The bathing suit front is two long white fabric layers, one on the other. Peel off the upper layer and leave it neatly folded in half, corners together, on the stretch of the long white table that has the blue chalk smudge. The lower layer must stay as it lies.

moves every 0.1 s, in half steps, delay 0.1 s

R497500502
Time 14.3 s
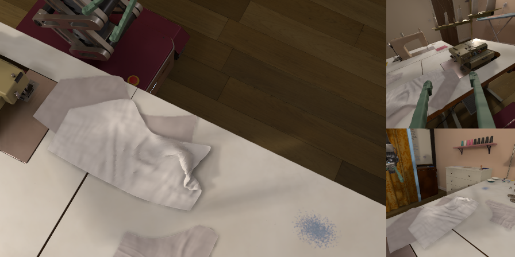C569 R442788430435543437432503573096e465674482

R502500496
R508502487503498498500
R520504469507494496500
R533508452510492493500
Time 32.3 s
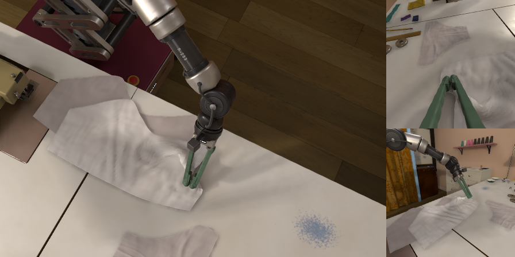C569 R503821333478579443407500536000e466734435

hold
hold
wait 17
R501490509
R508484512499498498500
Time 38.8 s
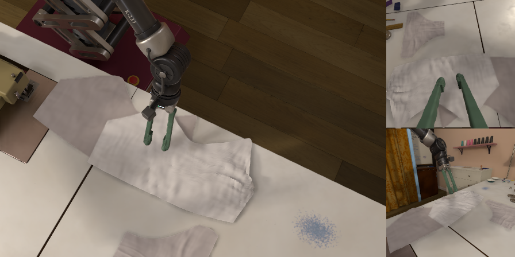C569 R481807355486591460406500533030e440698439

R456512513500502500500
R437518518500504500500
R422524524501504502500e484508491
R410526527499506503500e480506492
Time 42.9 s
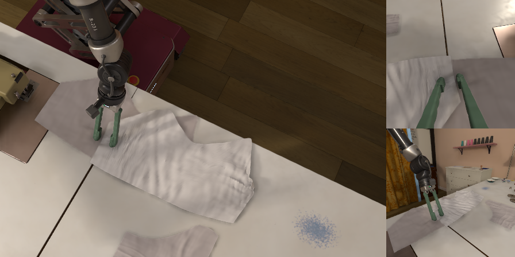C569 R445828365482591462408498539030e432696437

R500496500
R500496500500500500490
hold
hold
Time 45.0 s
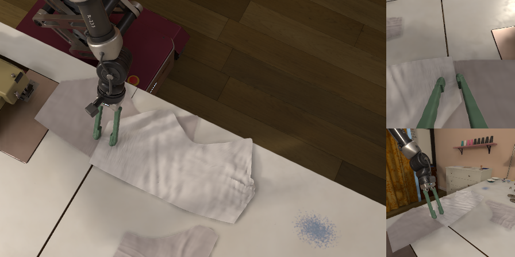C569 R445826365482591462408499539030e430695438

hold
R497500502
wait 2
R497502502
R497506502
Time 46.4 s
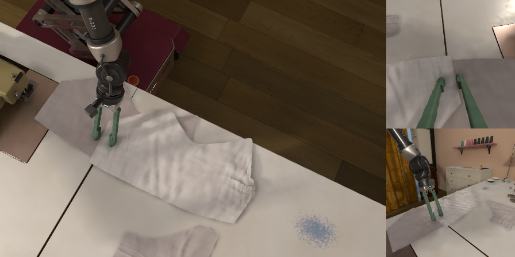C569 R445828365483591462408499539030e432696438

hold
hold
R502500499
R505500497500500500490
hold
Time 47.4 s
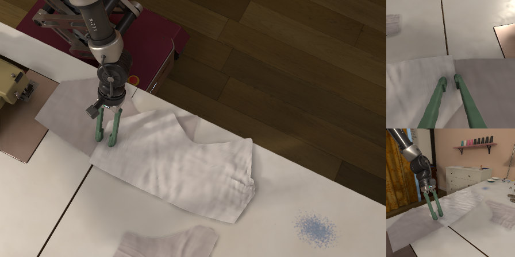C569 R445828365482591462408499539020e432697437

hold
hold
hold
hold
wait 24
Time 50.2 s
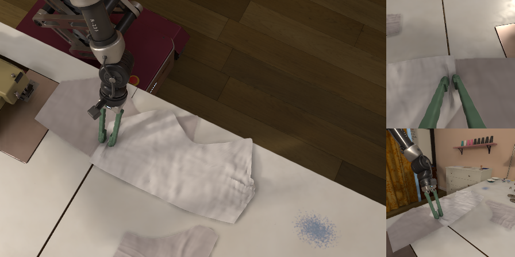C569 R446829364483591462408499539010e432697437

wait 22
R500498500499500503500
R502496499
R502496499
R500496500500500500495
R500498500500500500490
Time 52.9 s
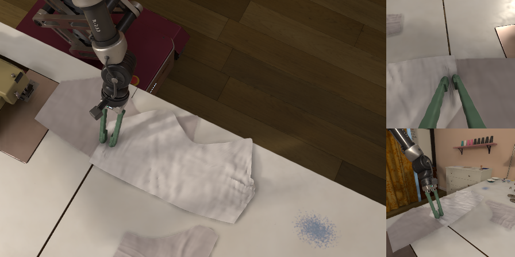C569 R447828364481591462408497539010e433697437

hold
hold
R498494501
R502480499
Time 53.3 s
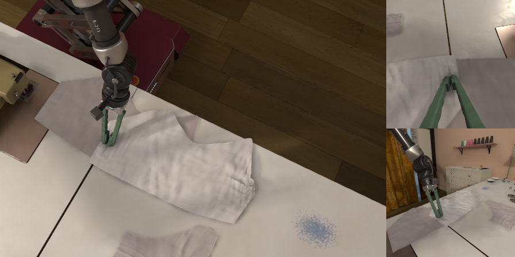C569 R447828364481591462408497539000e432697437

R506466498
R504474499
hold
hold
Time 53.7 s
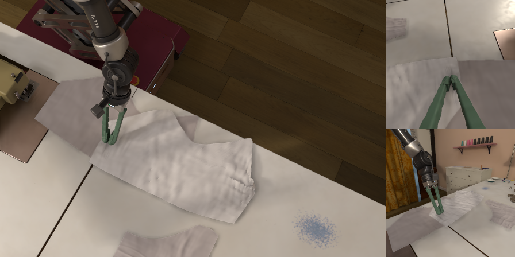C569 R449823364481591462408497539000e431695438

R497502502499500498510
R491504504499500498523
R484510506
R481514508499500498507
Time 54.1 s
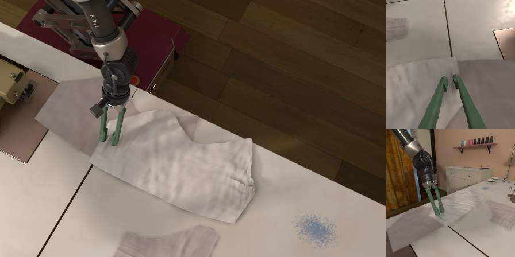C569 R448824364482591462408498539023e431695438

R486514507
R490508507
hold
R497500502
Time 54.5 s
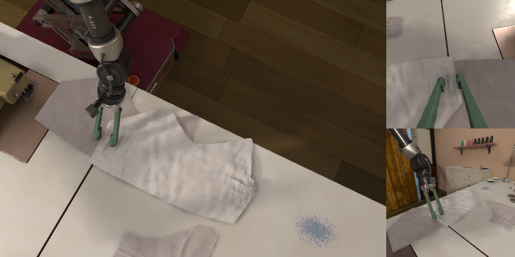C569 R445827365482591462408499540030e431695438

hold
hold
R498502501
R497506502
R497508502
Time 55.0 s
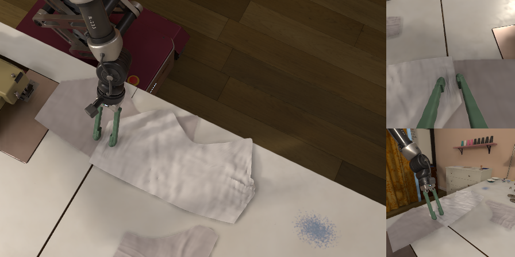C569 R445827365482591462408499540030e432695438

R498510501
R498510501
R498500504
hold
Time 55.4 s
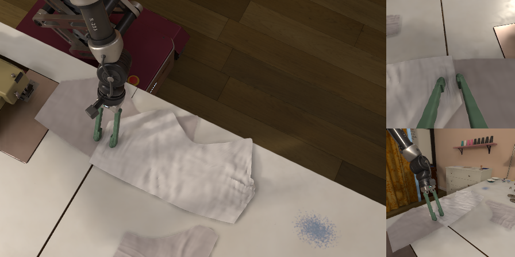C569 R445829365483591461408499540030e432697438

hold
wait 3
R497500499
R501500497
R503502498500500500490
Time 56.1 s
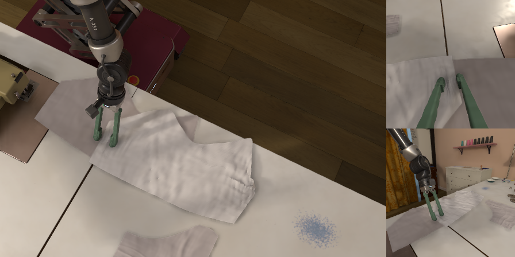C569 R445829365483591462408499539030e432696438

hold
hold
hold
R498502501
R502502499
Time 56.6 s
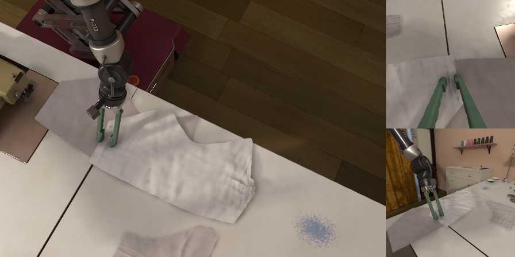C569 R446829364483591462408499540020e432697437

R506502498500500500490
hold
hold
R498500501500498500497
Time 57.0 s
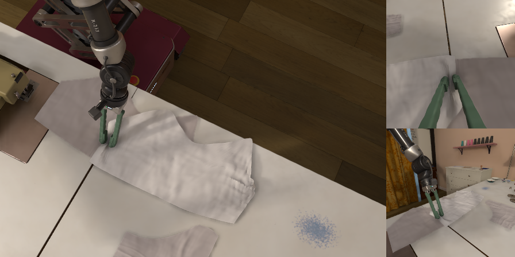C569 R447829364483591462408499540010e433697437

hold
R498500501500500500506
hold
hold
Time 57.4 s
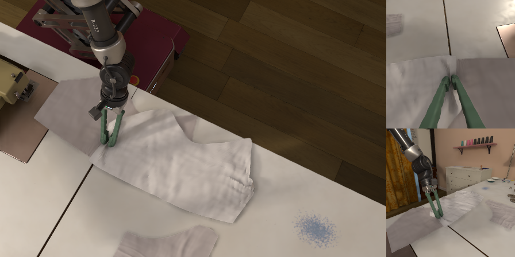C569 R447829364483591462408499539008e432697437

hold
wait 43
R497502502498500501495
hold
hold
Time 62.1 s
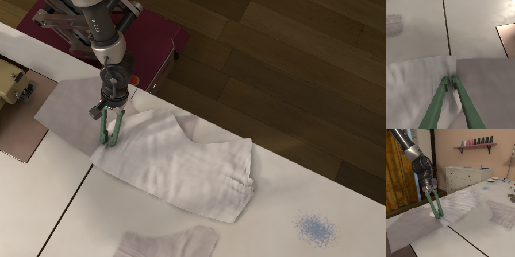C569 R447829364482591461408499539002e433697437

hold
R498496501
R500486500
R506476498
R509472496
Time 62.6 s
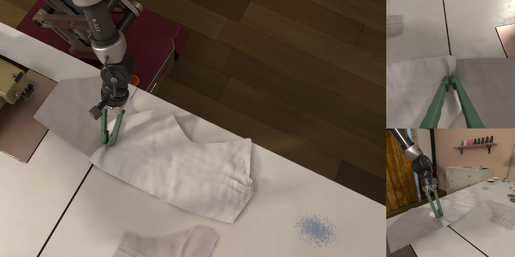C569 R447828364482591461408499539002e433697438

R509478496
R503488498
hold
hold
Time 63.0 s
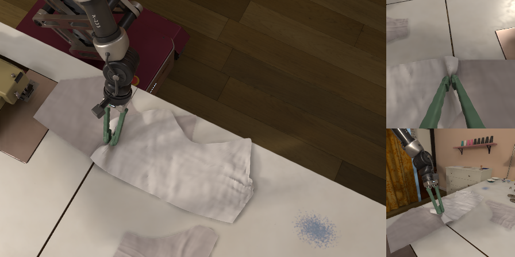C569 R450823363482591462408499539002e432695439

hold
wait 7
R504496499499500498500
R512494497
R525490495501498497500
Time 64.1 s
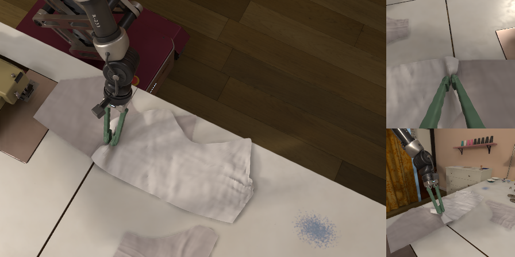C569 R450823363483591461408500539002e432695439

R538486492501498497500
R550482485498498497500
R561482483497498495500
R569484480497498492500
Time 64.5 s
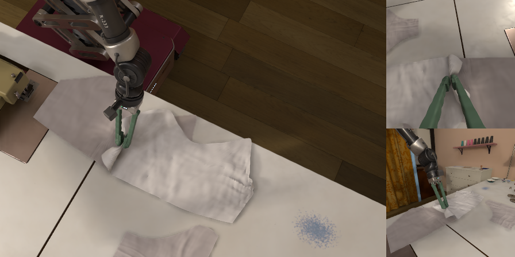C569 R460820360485591461408502538002e433696438

R572488478497496492500
R575492479497496492500
R579494478496496491500
R581496477497496488500
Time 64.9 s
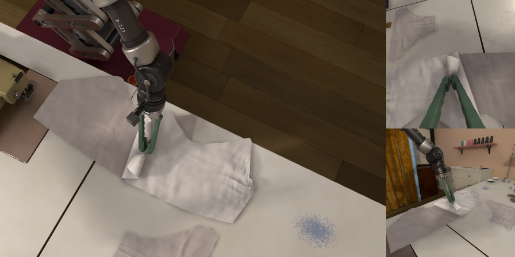C569 R477818355491591459407507536002e438700437

R578496476497496488500
R581498477496494486500
R581500477493492483500
R581502477493492478500
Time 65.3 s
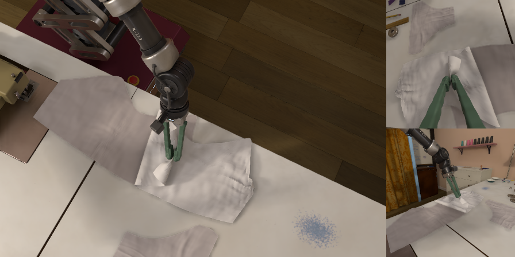C569 R495818350501590457407517532002e443707435

R578506476492490477500e525572476
R579506478492490477500e525576476
R579506478492490477500
R578506479492490477500
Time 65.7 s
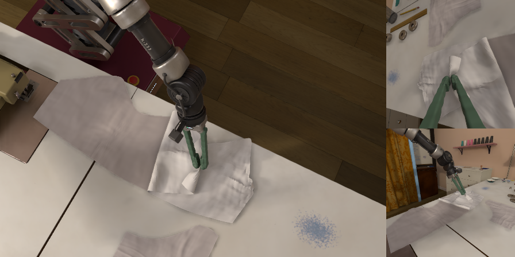C569 R513819344518587453409533525002e446715431

R574510481493490476500
R567512484492490477500
R558512485492492481500
R549512491493492483500
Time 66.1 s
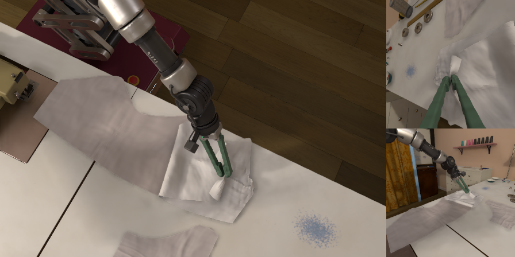C569 R529822340535580451414548517002e448725429

R537510494496494486500
R521506498496496491500
R513502501498498494514
R505500504
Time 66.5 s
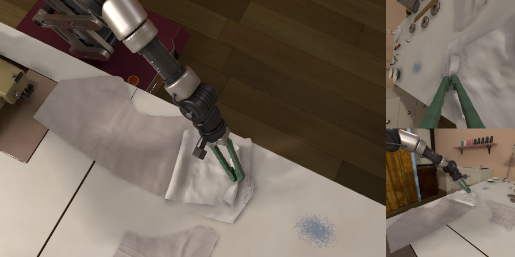C569 R536825338543576451417555513002e450734427

R499498506499500498500
hold
R500494507
R503496505
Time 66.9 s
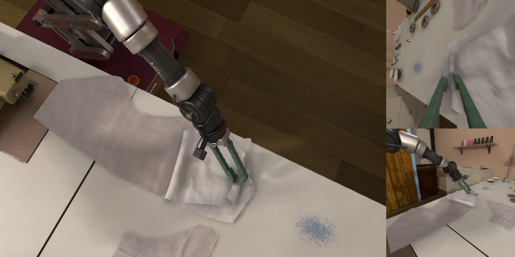C569 R537825337543576451418556513016e450735427

R509496503
R517496500
R523496499499500498503
R523488499498498501500
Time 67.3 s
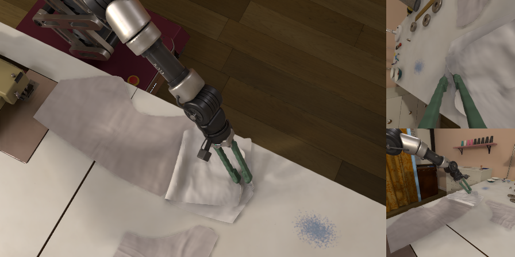C569 R540825336544576451418556513016e452738427

R522474500497496502510
R512462504496492505500
R497456507496488508509
R484460508492482510500
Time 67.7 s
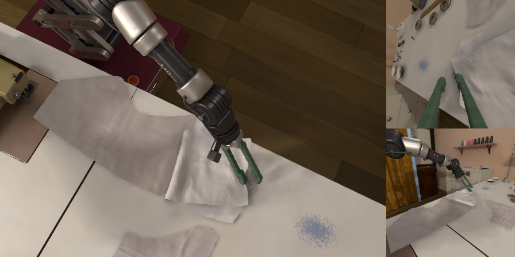C569 R545820335543576452416553508030e455741428

R473468511490478514510
R466478513490474517500
R463482513491472518509
R460486512491470518500
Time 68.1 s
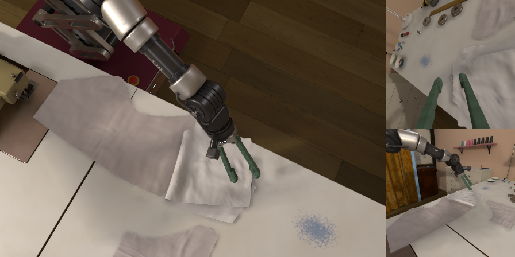C569 R539815336543578454410543490049e450735427

R462488511489470519510
R459492511489470519500
R459498511491470518509
R458502509491472518500
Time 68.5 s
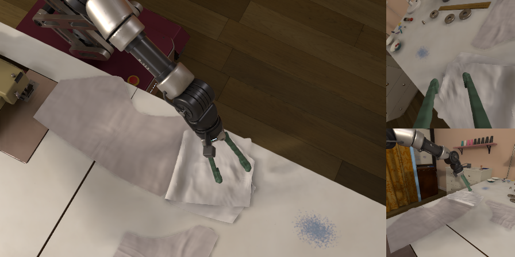C569 R531814338541581458410528466068e443731425

R459506511489472519509
R459510511489470519500
R459512511491472518506
R462512508491474516500
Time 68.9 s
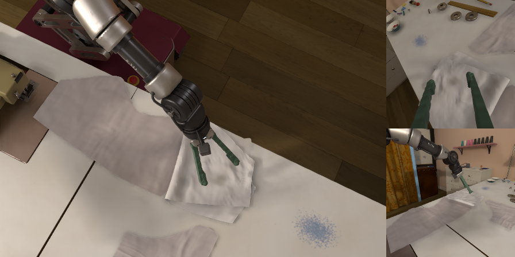C569 R522816339538583460417512446086e436729424

R468508507493478514503
R476506507493486512500
R484504506496490508500
hold
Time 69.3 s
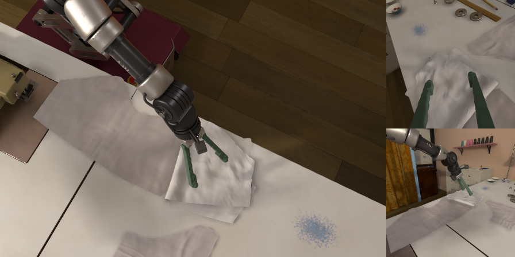C569 R516818340535585460425501434090e432728423

R494498502
hold
R498496504
hold
hold
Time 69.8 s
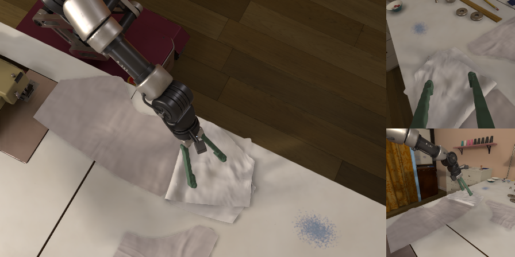C569 R516819340535585461426500433090e431728423

hold
R499494503
hold
R498496504
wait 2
R498502504
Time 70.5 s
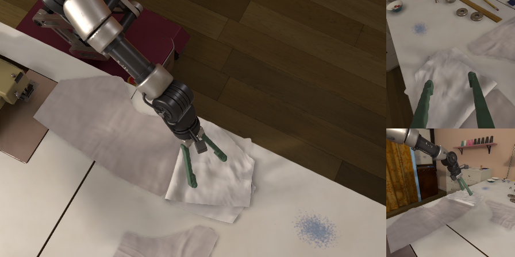C569 R516818340535585461426500433090e431728423

R496510505
R493522504
R492530506
R493536507e524556493
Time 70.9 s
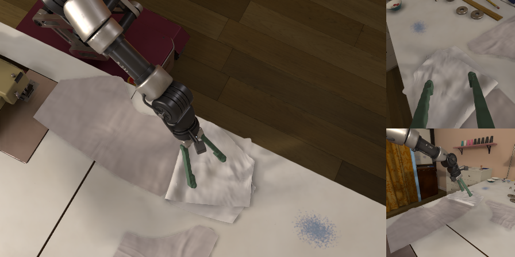C569 R515821340535585461426500433090e431729423

R494534506
R495524503499500498500
R501514502
R509506496495502496500
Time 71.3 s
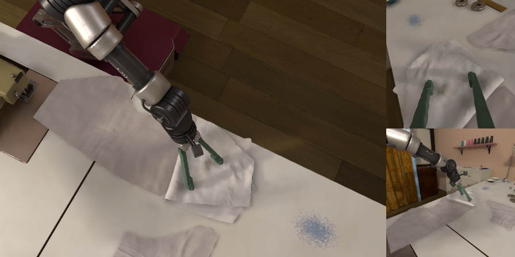C569 R514829341535585461426500433090e431734422

R519502489491504494500
R530502484487504492500
R542502479485504488500
R547502476484506487500
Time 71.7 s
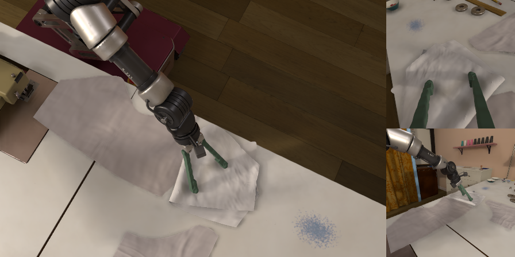C569 R519829338538581455424500435091e435735422

R548502475481506486500
R549502477481506486500
R550504478481506486500
R547506480481506486500
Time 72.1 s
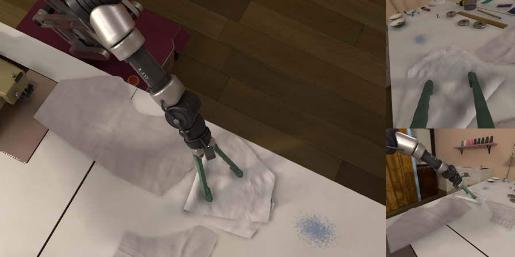C569 R529829331544571445422500438091e445738425

R547506483482506488500
R543508485485506488500
R539506490485506488500
R534504497486504490500
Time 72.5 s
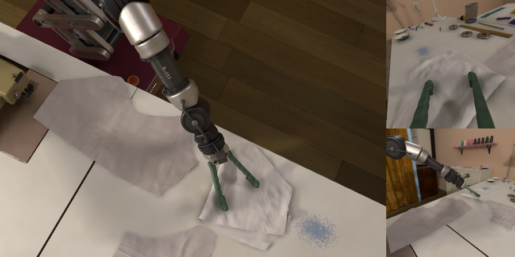C569 R539829324547560435419500441091e460745430

R525500505489502491500
R502488511
R492474520498502497500
R486456529500502500500
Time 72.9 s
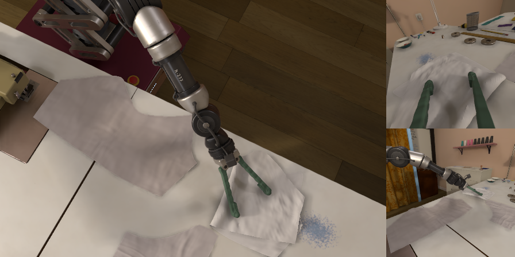C569 R546828320549553430418500443090e466755433

R476448536502502503500
R469450540506502506500e478444493
R472456548509500506500e450456476
R473456549512500507500e444468475
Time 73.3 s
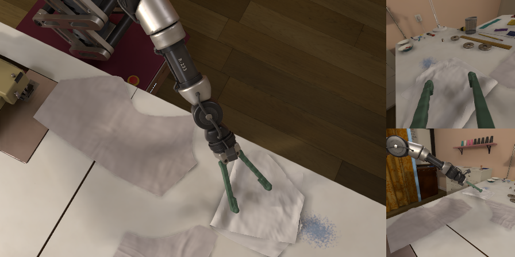C569 R544819322546556431417500444090e466741434

R467452558518500512500
R461450567526500517500
R463454566528498517500
R470462556524498515500
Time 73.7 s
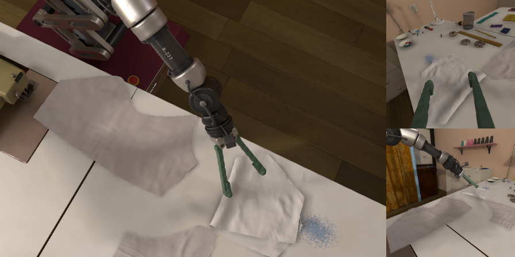C569 R538809331540567438416500445090e453726430

R481474539517498510500
R486482526512498507500
hold
R496494505
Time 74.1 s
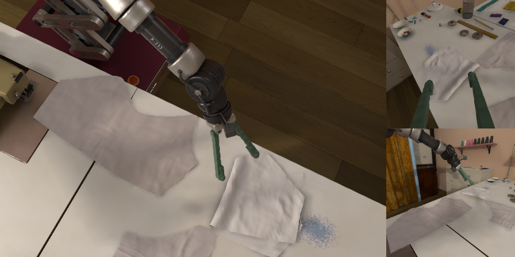C569 R533804340535578448417500444090e446720430

hold
hold
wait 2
R498498504500500500500
hold
